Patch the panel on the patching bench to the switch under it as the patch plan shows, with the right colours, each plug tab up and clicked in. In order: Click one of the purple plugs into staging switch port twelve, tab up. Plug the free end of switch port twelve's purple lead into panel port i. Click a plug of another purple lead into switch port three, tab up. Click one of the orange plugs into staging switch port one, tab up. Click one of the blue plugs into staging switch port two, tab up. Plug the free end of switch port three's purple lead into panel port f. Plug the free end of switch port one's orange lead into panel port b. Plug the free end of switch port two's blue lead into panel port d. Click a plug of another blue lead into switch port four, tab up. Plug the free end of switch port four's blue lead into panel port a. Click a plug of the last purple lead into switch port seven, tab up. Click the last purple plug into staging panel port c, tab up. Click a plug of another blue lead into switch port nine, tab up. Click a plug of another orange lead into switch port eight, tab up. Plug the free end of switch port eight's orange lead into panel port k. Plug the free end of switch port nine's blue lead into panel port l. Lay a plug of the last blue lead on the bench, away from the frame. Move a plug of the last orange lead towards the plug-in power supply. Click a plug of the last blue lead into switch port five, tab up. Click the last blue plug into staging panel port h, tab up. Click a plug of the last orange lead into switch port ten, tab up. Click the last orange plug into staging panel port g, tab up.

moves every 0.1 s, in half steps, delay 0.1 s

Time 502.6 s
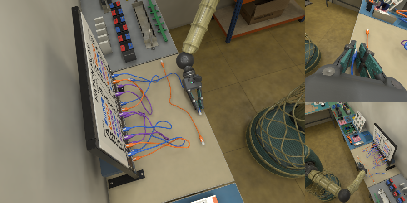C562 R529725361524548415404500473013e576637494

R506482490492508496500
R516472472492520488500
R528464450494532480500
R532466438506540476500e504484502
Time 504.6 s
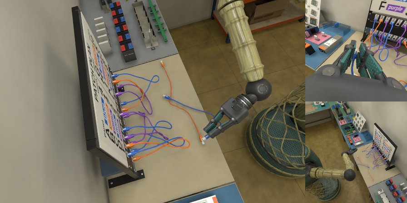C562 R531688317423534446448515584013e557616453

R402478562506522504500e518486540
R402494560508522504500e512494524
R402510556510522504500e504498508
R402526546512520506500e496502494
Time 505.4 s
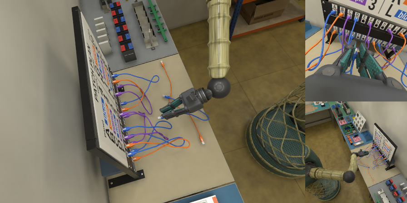C562 R489692338409533474473501596013e559615458

R422532478
R426530476
R430524476
R434520478
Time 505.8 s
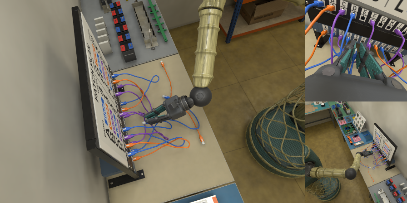C562 R472699335409533476474500597013e555619449

R440516478
R452512480500500502500
R468508486
R484504492
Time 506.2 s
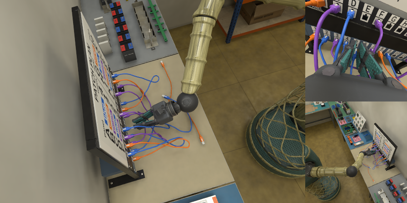C562 R459702331409532476474499597013e552622442

R494502496
hold
R500500496
hold
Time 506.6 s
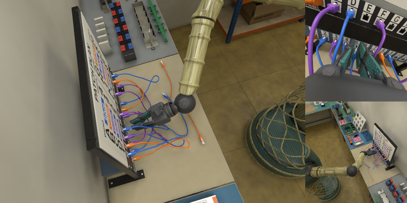C562 R458702331409532476474499597013e551623440

hold
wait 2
R498498498
R496498496498500500500
R496498496
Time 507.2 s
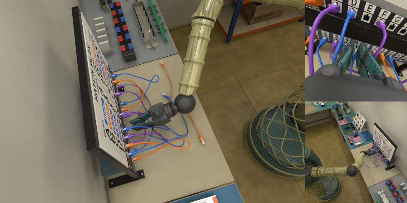C562 R457702330409532476474500597013e551623440

R496498498
R494498498
R492498498
R492498496
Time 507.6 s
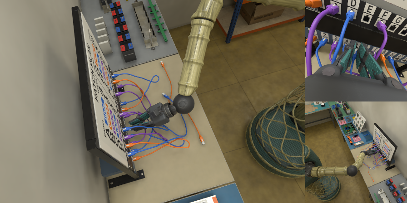C562 R456702330409532475474500597013e551624439

R490498496
R490500496
R490500496
hold
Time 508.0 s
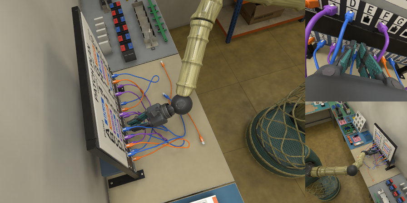C562 R454702329409532476474500597013e551624438

hold
hold
hold
R486500496496498500500
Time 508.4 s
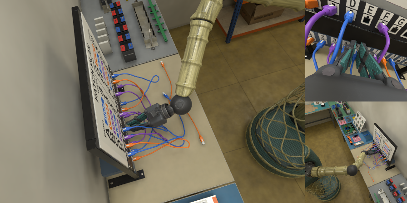C562 R454702329409533476474500597013e551624438

R476500494
R478502492502500500500
R480504492508500504500
R486504492
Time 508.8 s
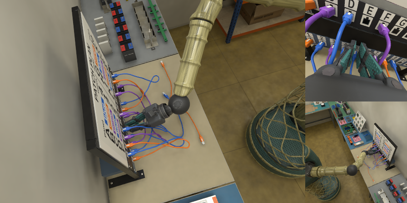C562 R452702329409534476474500597013e550623436

R486504494500500502500
R484504496494500502500
R482506496492500502500
R480506494
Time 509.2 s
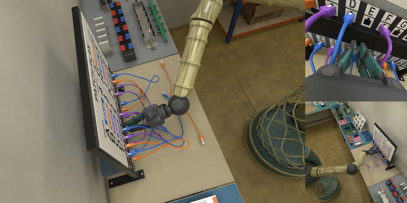C562 R452702329409534476474500597013e550624436

R478506492500500502500
hold
hold
hold
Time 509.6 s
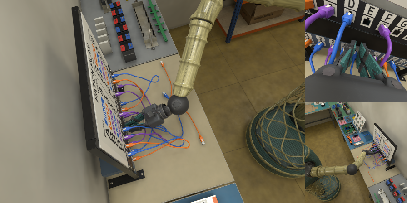C562 R451702329409535476474500597013e550623436

R492504496
R502502498
R504502498
R504500498
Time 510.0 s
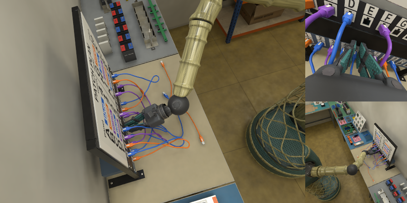C562 R451702329409533476474500597013e550624436

hold
hold
R504500498500498500512
hold
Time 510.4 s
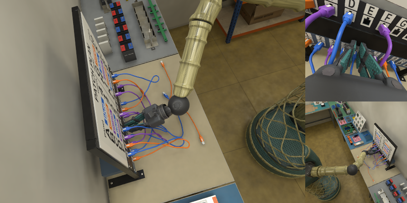C562 R451702329409533476474500597013e550624437

hold
hold
hold
hold
R508492500
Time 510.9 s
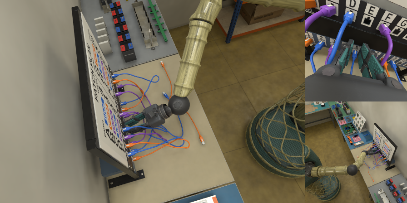C562 R452702329409533475474500596025e550624437

R518486504
R528478508
R536476510
R538482510
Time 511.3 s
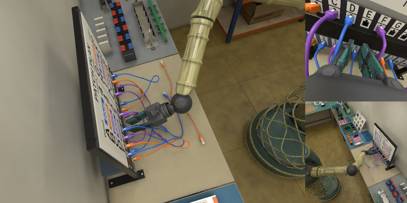C562 R455699330409533475474500596025e551622439

R538488510e508484520
R556488516e510484526
R578482522e516480542
R596476530500504500500
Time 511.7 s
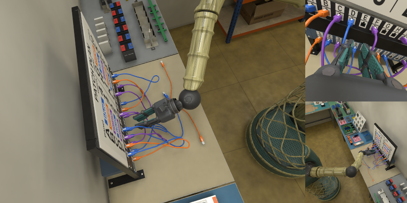C562 R467696333409533475474500596025e555618448

R604478534500508500500
R604482538500514500500
R594490544500520498500
R568504550500534498500
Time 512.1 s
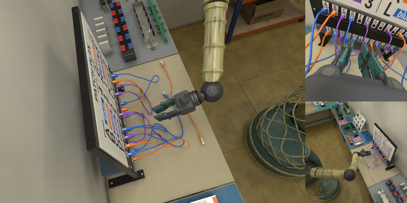C562 R489692341407533481480500598025e558615456

R544520552500548500500
R526534552502558500500
R516538554502562500500
R512540556500562500500
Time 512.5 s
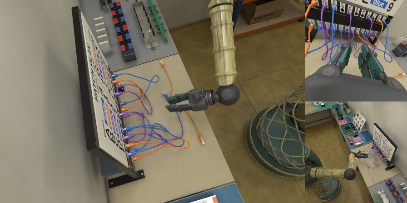C562 R497695350406534509509500600025e555617450

R508542556500562500500
R498550556502560500500e480536442
R488558552502558500500e482522434
R482562548500554500500e486508428
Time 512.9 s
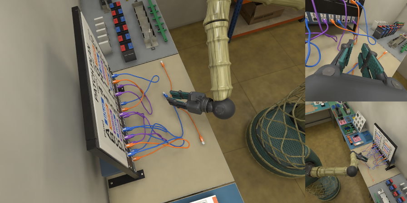C562 R498706364421534552555500584025e550625435

R482562546500548500500e490502432
R486546534500534500500e494502450
R492526520500522498500e496502466
R496512508498512498500e498496476
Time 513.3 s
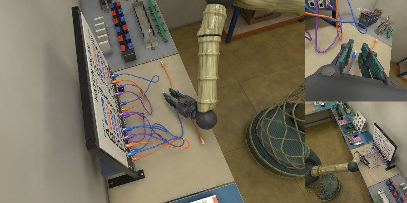C562 R495717373439533572576500565025e548626426

R498504504e500488480
R500502500500502500500e502482486
Re502484484
R500500500
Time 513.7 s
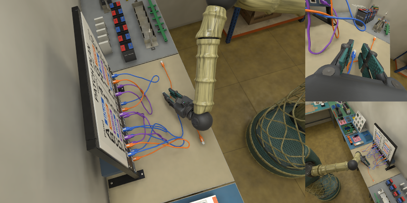C562 R494719374443534575580500561025e548623421

hold
hold
R498504508494500506500
R494512516486500512500
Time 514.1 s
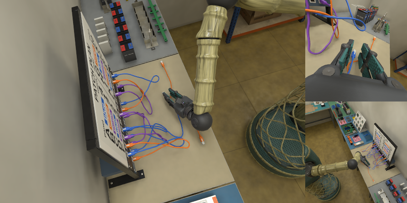C562 R494719374443534575580500560025e548622420

R492524522482502516500
R492532524482504516500
R496528516488502510500
R498516506494500506500
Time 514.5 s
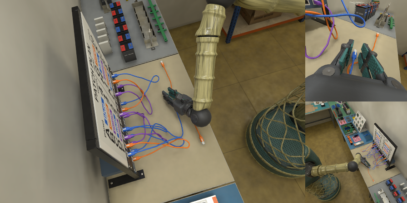C562 R493723378441537572580515558025e548626426

R502506500
R502502498
hold
hold
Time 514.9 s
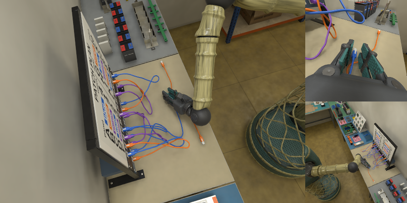C562 R493725379440537571579519558025e548627427

hold
R500504500500500500490
hold
R500502498
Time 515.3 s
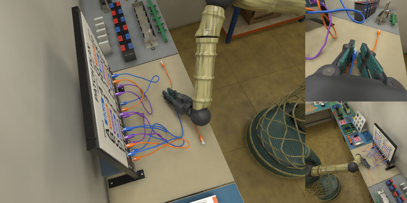C562 R493726379440536571579518558015e548627427

hold
hold
hold
R500498498502500496500
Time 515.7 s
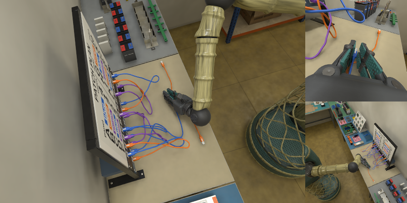C562 R493726379440537571579519558015e548627427

R498498498504500490500
R498500496508500486500
R498500496510500484500
R498500498510498486500
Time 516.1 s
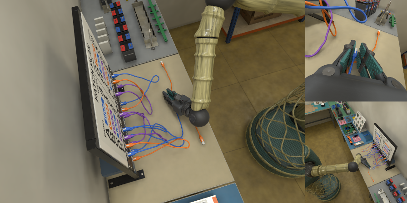C562 R492726378443538573581508559015e548627425

R498500498508498488500
R498500498506500492500
R500498498504500496500
hold
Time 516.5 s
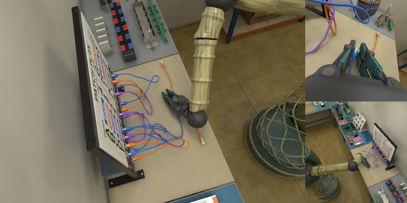C562 R492726378445539574580500559015e548626424

hold
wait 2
R500500500500500500493
R500500500500500500493
R500500500500500500493
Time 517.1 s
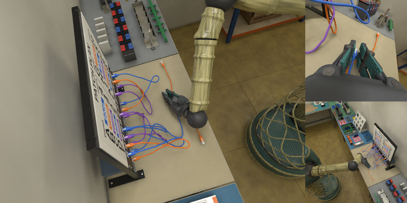C562 R492726378445539574580500559013e548626424

hold
hold
hold
hold
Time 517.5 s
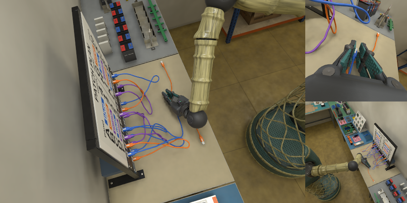C562 R491726378445538574580500559013e548626424

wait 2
R502490498500498502500
R504478498502494502500
R506454494504486504500
R510432490506476504500
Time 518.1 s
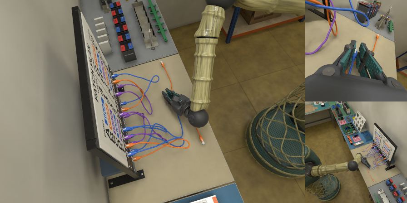C562 R492722378441536572577500564013e549623425

R510408486504464504500
R508394482502452502500
R498390480500446502500
R486396478500442500500
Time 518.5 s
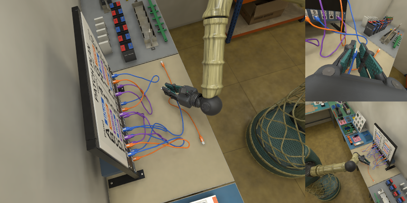C562 R493700374420534549552500585013e555605437

R468410474500440500500
R456424472500438502500e548452594
R444434468500438502500
R436442466500440502500
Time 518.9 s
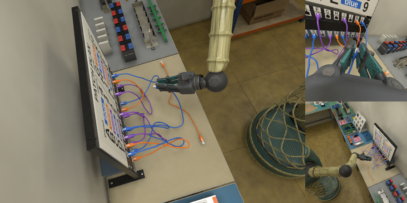C562 R486685369407533515516500599013e563596452

R424460460500446502500
R416478458500456500500
R412494458500468500500
R416502462498480500500
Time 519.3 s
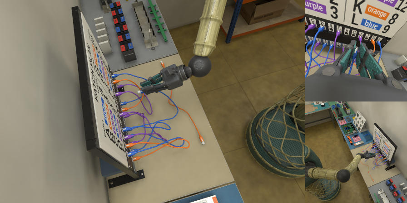C562 R467677360408533480478500598013e567596462

R426506472498490502500e478516464
R436508480
R454506486
R472504492
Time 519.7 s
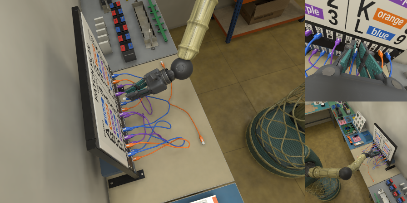C562 R454678355408532475474500596013e564598455

R486502498
hold
R498500498
hold
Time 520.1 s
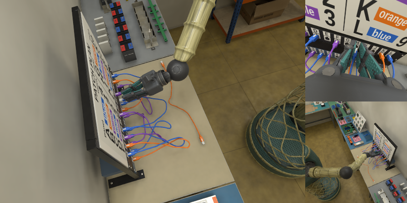C562 R452679355408532475474500597013e563599454

hold
hold
hold
R498500500502494498500
R494500502502488496500
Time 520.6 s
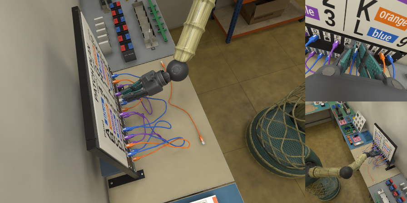C562 R452679355409532474473500596013e563599454

R494500502500490496500
R496500500
R494500496
R494498496
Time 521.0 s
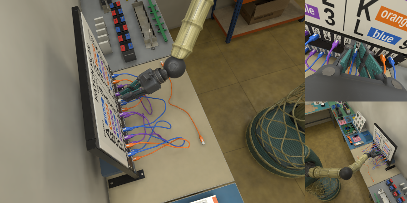C562 R450679355411534470468500595013e563599456

R492498498
R490498498
R490500496
R490498494
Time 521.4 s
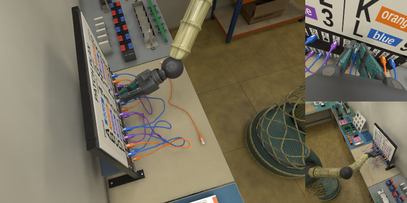C562 R448679355411534470468500595013e563599455

hold
hold
hold
hold
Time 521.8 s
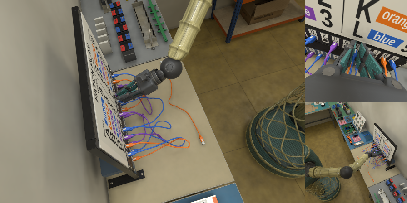C562 R447679354411534470469500595013e562599454

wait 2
R498500498
R486500494
R476502490
R474502490
R480502492
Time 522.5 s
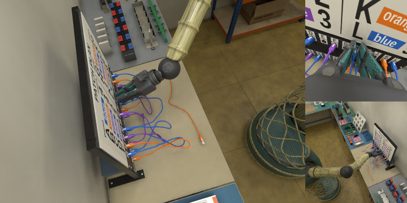C562 R446679354411535470468500595013e562600452

R478504494
hold
R480504494
hold
hold
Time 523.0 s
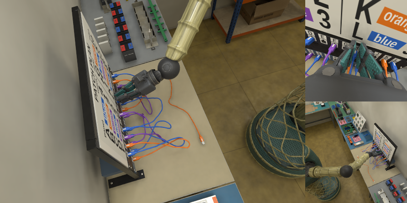C562 R445679354411536471469500595013e562599451

R492502496
R502500500
R504498500
hold
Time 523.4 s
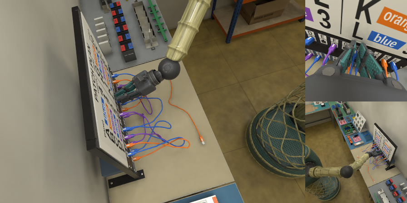C562 R445679354411534470469500595013e562600453

R504498498
hold
R504498498
hold
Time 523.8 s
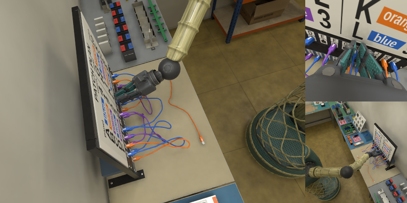C562 R445679354411534470469500595013e562600453

R504498498500500500512
hold
hold
R502498500
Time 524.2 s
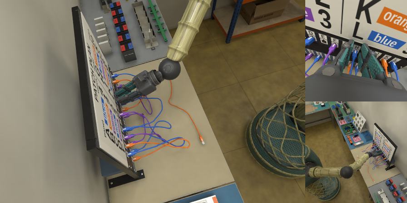C562 R446679354411534470469500595025e562600453

hold
hold
R508492502
R518484504
R530476508e514478514
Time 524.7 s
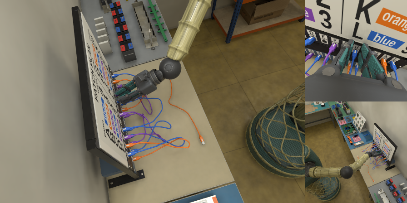C562 R447678354411534470469500595025e562600453

R536474508
R538480508
R540486506
R560484508
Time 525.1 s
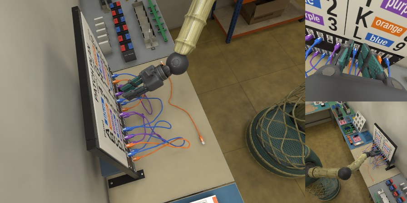C562 R455673356411534470469500595025e566595459

R584480510500498500500
R600482506500490500500
R606492498502480500500e536498564
R604512488500464500500e534520576
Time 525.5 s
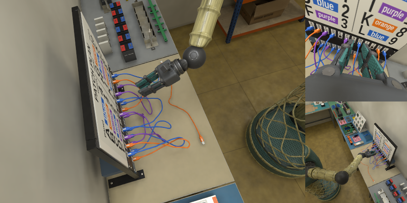C562 R475670357413534464462500592025e574593471

R604526478500450500500e532548586
R604534474500442500500
R604538470500440498500
R596546466500438498500
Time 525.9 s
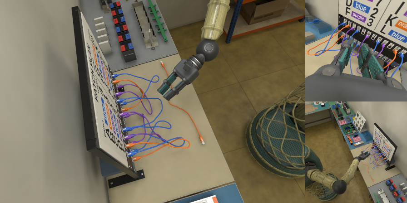C562 R497677351433534434430500571025e580605488

R586552464500438500500
R560548472500452500500
R538540482500464500500
R530534482500470500500
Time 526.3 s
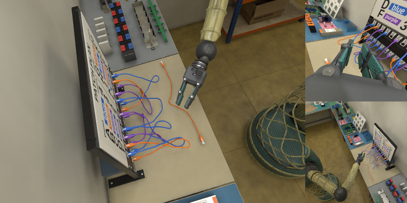C562 R510686346457534416411500546025e580619495

R528534484500474500500
R526536484500474500500
R526538482500472498500
R526538480500472498500
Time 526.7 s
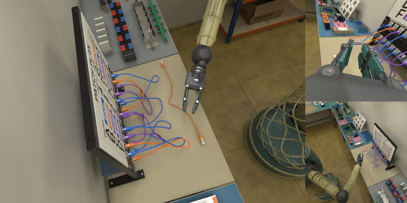C562 R516694342477535409403500525025e579636497

R530538480498472500500e488546490
R532542478498470500500e480534478
R536554470500462500500e470536466
R540568462500458500500e462540450
